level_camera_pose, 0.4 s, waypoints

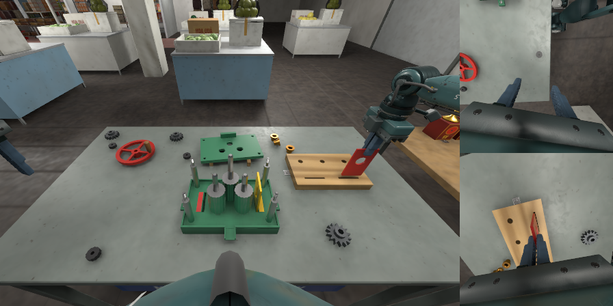R 421 351 412, 0 100 0, 0 0 -100, 4. L -381 230 187, -1 100 -1, -27 -1 -96, 60. Base. Head 0 41. Camera 1307, 0 66 75, 100 0 0
R605588353500600500500500400004 L405558297499600499473499404060 B500500500 E500500

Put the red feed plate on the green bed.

R580556358500600500531500405000 E501500
